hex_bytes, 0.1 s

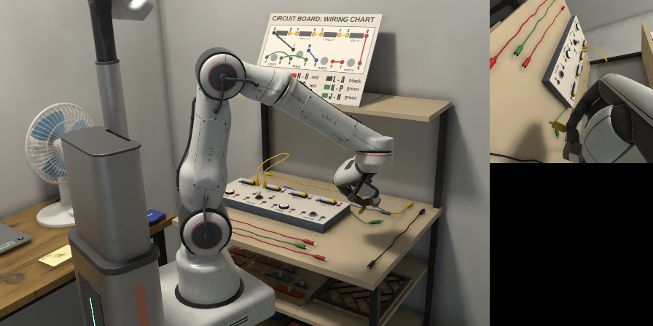R 314 636 1381, 47 81 34, -60 2 80, 0, tips 21 57 155, 27 71 157, 9 63 89, -14 61 80, -31 60 72. Camera 1519, -2 34 94, 100 5 0

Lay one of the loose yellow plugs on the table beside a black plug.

8E87AB8747DF8587E2FFC800800800800800800800800800800800800800800800
